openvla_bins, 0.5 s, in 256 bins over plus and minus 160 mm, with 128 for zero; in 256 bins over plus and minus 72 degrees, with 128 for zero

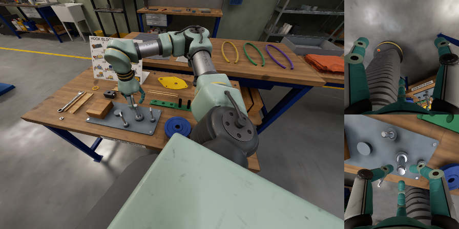R -190 -57 582, -2 63 78, 89 37 -28, 41, tips 0 -29 147, 25 14 146, -25 14 146. L -548 364 94, -1 64 77, -93 -29 24, 142, tips 0 82 147, 71 -41 147, -71 -41 147. Base. Head -58 50. Camera 1362, 0 -64 -77

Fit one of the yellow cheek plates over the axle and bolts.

128 118 117 128 128 128 75 128 128 128 128 128 128 128 128 128 128 128 128 128 128 128 255 128 128 128 128 128 128 128 128 128 128 128 128 128 128
